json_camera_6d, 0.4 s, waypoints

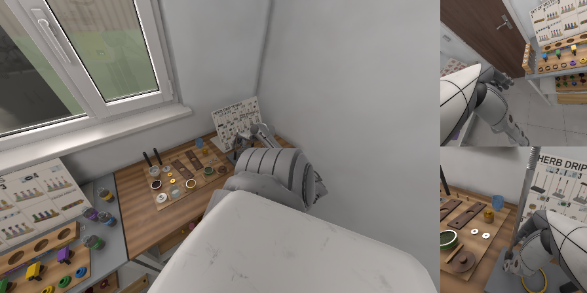R 102 21 931, -35 81 47, -55 -58 59, 18, tips 15 26 134, 17 75 135, 7 47 80, -11 43 71. L -572 558 1, 0 72 69, 91 28 -29, 104, tips 9 10 133, 25 -112 135, 6 -113 135, -11 -113 131. Base. Head -66 44. Camera 774, 0 -72 -70
{"right": {"position": [0.102, 0.021, 0.931], "rotation": [-0.756, 0.056, -0.652, -0.555, -0.583, 0.594], "gripper": 0.018, "thumb": [0.015, 0.026, 0.134], "index": [0.017, 0.075, 0.135], "middle": [0.007, 0.047, 0.080], "ring": [-0.011, 0.043, 0.071]}, "left": {"position": [-0.572, 0.558, 0.001], "rotation": [0.405, -0.634, 0.659, 0.914, 0.283, -0.290], "gripper": 0.104, "thumb": [0.009, 0.010, 0.133], "index": [0.025, -0.112, 0.135], "middle": [0.006, -0.113, 0.135], "ring": [-0.011, -0.113, 0.131]}, "base": [0.000, 0.000, 0.000], "head": [-1.155, 0.769]}

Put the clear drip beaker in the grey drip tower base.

{"right": {"position": [0.102, -0.084, 0.830], "rotation": [-0.758, 0.051, -0.650, -0.553, -0.578, 0.600], "gripper": 0.019, "thumb": [0.015, 0.027, 0.134], "index": [0.016, 0.074, 0.135], "middle": [0.007, 0.047, 0.080], "ring": [-0.011, 0.043, 0.071]}, "left": {"position": [-0.572, 0.558, 0.001], "rotation": [0.405, -0.635, 0.658, 0.914, 0.283, -0.290], "gripper": 0.104, "thumb": [0.009, 0.010, 0.133], "index": [0.025, -0.112, 0.135], "middle": [0.006, -0.113, 0.135], "ring": [-0.011, -0.113, 0.131]}, "base": [0.000, 0.000, 0.000], "head": [-1.154, 0.769]}
